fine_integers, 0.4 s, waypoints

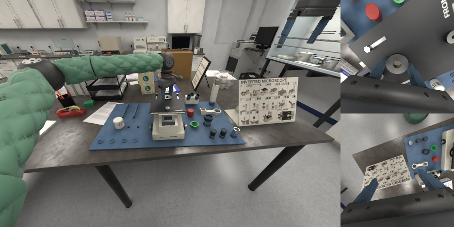R 677 -528 1377, 0 0 -100, 0 100 0, 110. L 797 -2 1067, 0 0 -100, -73 68 0, 57. Base. Head -1 36. Camera 150 -6 1416, 80 -2 -60, -3 -100 0
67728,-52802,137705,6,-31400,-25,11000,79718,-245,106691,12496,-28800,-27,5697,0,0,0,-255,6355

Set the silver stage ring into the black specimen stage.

67763,-52797,137695,12,-31407,-9,11000,79727,-161,106540,12451,-28846,-39,7597,12,13,-1,-256,6354
